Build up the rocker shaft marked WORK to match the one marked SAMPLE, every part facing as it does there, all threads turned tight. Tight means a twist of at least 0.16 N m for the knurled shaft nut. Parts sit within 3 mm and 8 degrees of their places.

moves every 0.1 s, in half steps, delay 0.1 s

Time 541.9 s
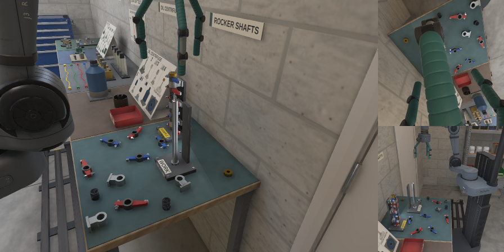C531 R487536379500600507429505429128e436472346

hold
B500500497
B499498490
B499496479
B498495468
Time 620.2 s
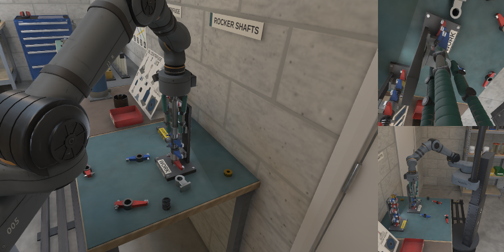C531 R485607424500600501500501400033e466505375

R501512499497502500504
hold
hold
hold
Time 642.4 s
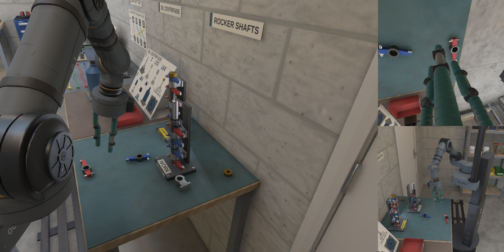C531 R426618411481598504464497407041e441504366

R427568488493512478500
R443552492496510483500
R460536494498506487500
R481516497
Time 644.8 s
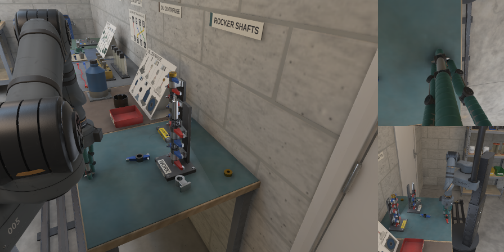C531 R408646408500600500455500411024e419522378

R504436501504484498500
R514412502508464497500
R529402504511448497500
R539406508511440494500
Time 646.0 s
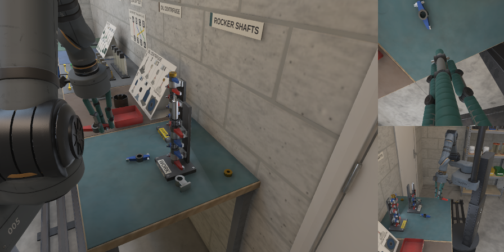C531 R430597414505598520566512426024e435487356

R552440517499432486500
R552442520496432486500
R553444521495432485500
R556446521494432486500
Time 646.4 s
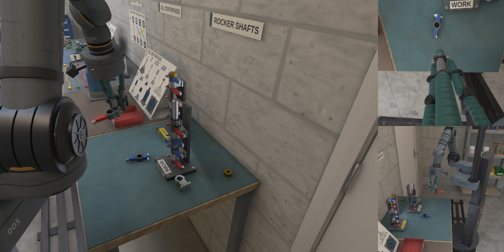C531 R442584418504598520595502468024e441482353

R559448521491432489500
R563450522491432489500
R565454524490434491500
R569458525488434492500
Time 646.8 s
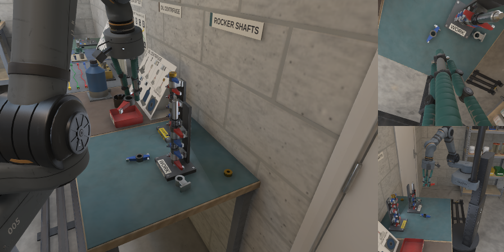C531 R455573422503599516598494519024e446481355

R575464527487434494500
R582472528487434494500
R585484528488438495500
R586494527489444498500
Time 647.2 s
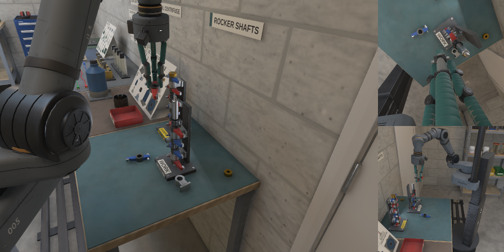C531 R472565428501600506578495563024e453485365

R576502523490454499500
R559508518494468500500
R534508510499480499500
R513502504500492497500
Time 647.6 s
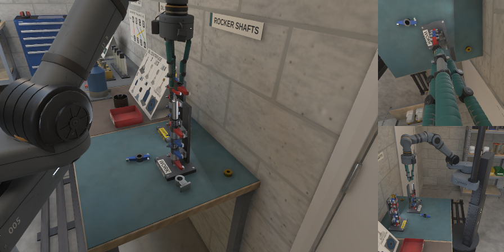C531 R487567433499600500556501583024e461494379

R501498499
hold
R500500500
R493504496
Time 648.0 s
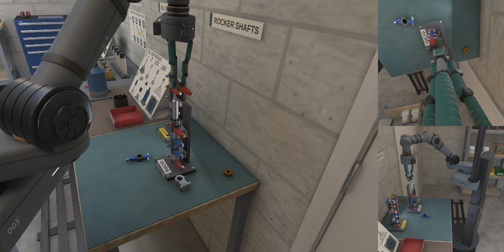C531 R487567433500600500554500584024e462495379

R480510490
R474512487499500499500
R480514490
R488518495
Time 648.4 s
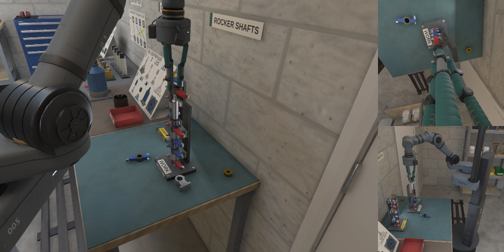C531 R483569431500600500554500584024e460493377

R497522497
R499524499
R499522499
R499522499
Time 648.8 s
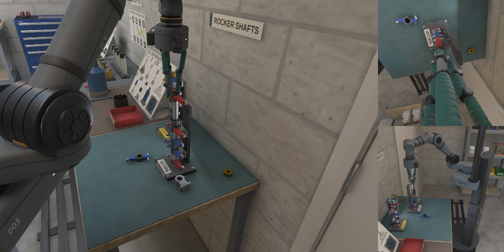C531 R482574430500600500554500584024e460494377

R500526500
R501538499
R501548499
R501554499
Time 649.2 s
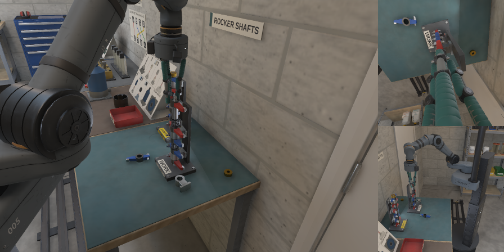C531 R482581431500600500554500584024e461495377

R501550499
R501536499
R501522499
R501512499
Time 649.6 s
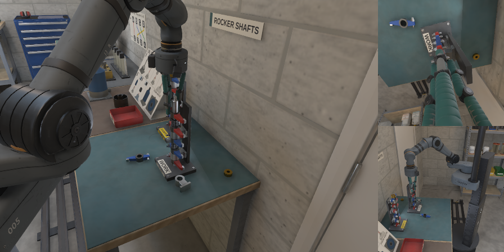C531 R482591431500600500554500584024e462499378

hold
hold
R501502499500500500510
R501502499500500500506
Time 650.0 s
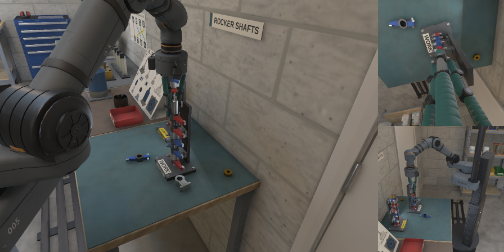C531 R482592431500600500554500584024e462500379

hold
hold
R499486501
R499462501
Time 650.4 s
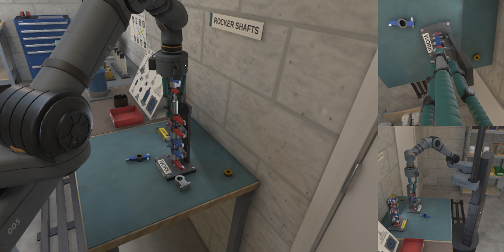C531 R483592430500600500554500584030e462500378

R495434509501508499500
R488414522506524497500
R489408525510542495500
R494414513514556494500
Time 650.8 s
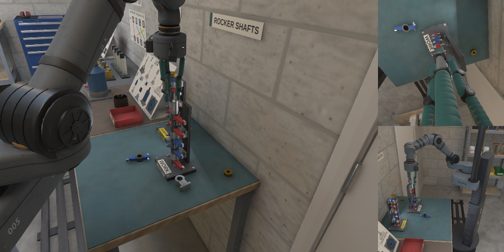C531 R481577434502600503564496577030e460495377

R504430490519566493500e486464444
R515452460522570496500
R522474439524570500500
R524492438524572503500
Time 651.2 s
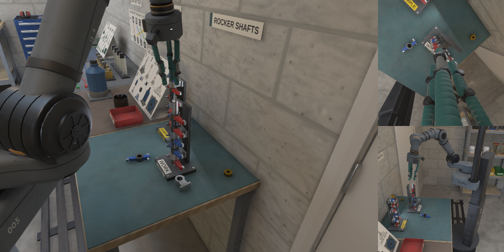C531 R483563429511598515592484536030e456487365

R521508444523570507500
R521518447523570510500
R521522447525572511500
R520526448523570513500
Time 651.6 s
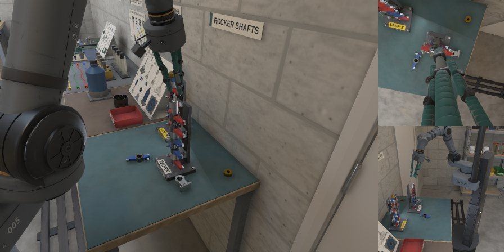C531 R488565417517595526597487481030e455480346

R517532451522568517500
R515536457522568520500
R516540461521570522500
R514542464521568524500
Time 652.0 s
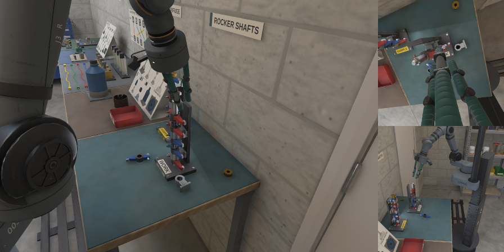C531 R491573406521592532575506434030e455479335

R511548467518568527500
R511552470516568528500
R509554475514566529500
R505554480513566530500
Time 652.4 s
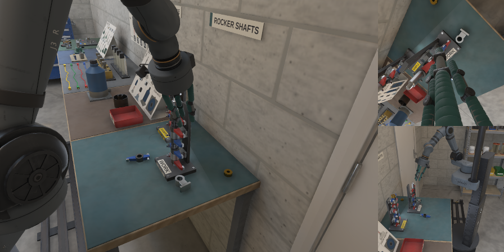C531 R494583399520592534530528409030e457480332

R505556483509568532500
R504558487506566532500
R502562491506566532500
R501564493503568532500
